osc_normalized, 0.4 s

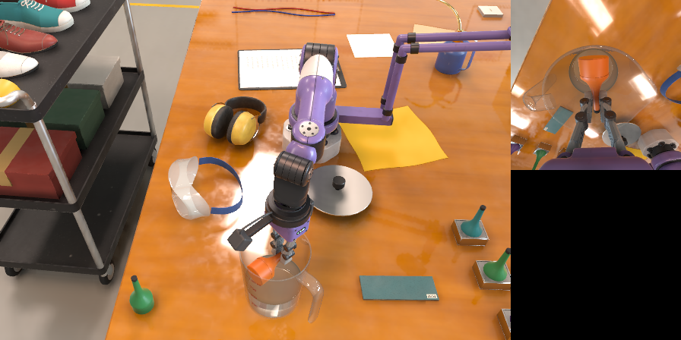R 424 -54 122, -3 -4 -100, -70 -72 5, 9. Camera 874 -54 762, -71 -7 -70, -10 100 0

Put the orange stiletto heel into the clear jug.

[-0.005, 0.001, -0.167, 0.013, 0.013, -0.005, 1.00]
